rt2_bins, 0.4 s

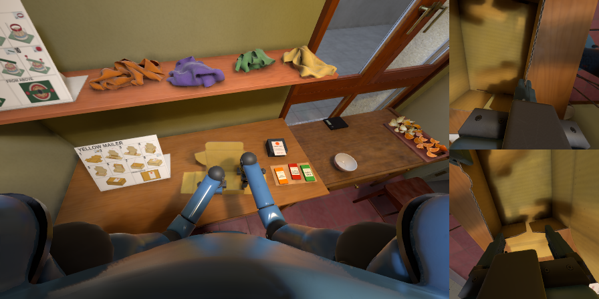R 452 -111 84, 1 0 -100, 100 0 1, 85. L 385 37 67, 0 0 -100, -100 0 0, 2. Base. Head 0 56. Camera 95 1 914, 56 0 -83, 0 -100 0

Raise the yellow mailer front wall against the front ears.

0 127 128 127 128 130 128 24 128 128 128 128 128 128 254 128 128 128 128 128
